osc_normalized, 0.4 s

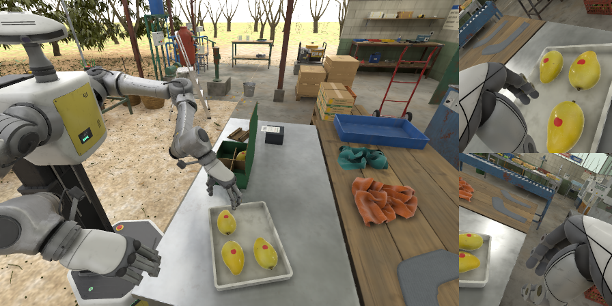R 482 -522 243, 32 15 -93, 91 -33 26, 20, tips 16 32 134, 25 69 135, 7 68 135, -11 43 71. L 642 -230 131, 0 0 -100, -85 52 0, 89, tips 10 2 134, 26 -103 135, 7 -104 135, -11 -44 71. Base. Camera 651 -770 679, 3 84 -55, 100 -4 -1

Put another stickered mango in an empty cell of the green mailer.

[0.000, 0.002, 0.001, 0.000, 0.000, 0.000, 0.61, 0.000, 0.000, 0.000, 0.000, 0.000, 0.000, 0.000, 0.000, 0.000, 0.000, 0.000, 0.000, 0.070, -0.137, -0.115, 0.002, 0.004, 0.079, -0.72, 0.000, 0.000, 0.000, 0.000, 0.000, 0.000, 0.000, 0.000, 0.000, 0.000, 0.000, 0.000, 0.000, 0.000, 0.000]
